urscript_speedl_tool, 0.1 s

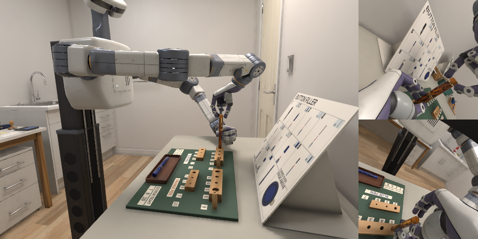R 169 141 837, -4 100 4, -82 -5 57, 20, tips 15 29 125, 24 64 125, 6 65 126, -10 40 66, -22 39 60. L 171 233 843, -58 -1 -81, -81 -8 58, 8, tips 16 -34 124, 25 -57 126, 7 -58 125, -10 -43 56, -22 -41 51. Base. Camera 1121, -1 18 98, 100 3 0

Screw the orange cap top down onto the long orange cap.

speedl(in_tool([-0.005, 0.002, -0.003, 0.01, 0.02, -0.03]), a=5) # right
rq_move(206) # right
set_thumb([-0.001, 0.031, 0.000]) # right
set_index([0.000, -0.020, 0.005]) # right
set_middle([0.000, -0.036, -0.002]) # right
set_ring([0.000, 0.000, 0.000]) # right
set_little([0.000, 0.000, 0.000]) # right
speedl(in_tool([0.000, 0.000, 0.000, 0.00, 0.00, 0.00]), a=5) # left
rq_move(255) # left
set_thumb([0.000, 0.000, 0.000]) # left
set_index([0.000, 0.000, 0.000]) # left
set_middle([0.000, 0.000, 0.000]) # left
set_ring([0.000, 0.000, 0.000]) # left
set_little([0.000, 0.000, 0.000]) # left
set_base([0.000, 0.000, 0.00])
